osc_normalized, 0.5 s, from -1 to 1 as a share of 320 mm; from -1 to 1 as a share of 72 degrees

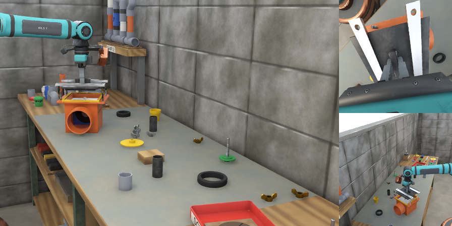R 564 374 229, 1 0 -100, 6 100 0, 16. Camera 780 -1530 547, 9 97 -24, 100 -9 2

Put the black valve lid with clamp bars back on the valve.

[0.002, 0.015, -0.106, 0.000, 0.000, 0.000, 0.99]
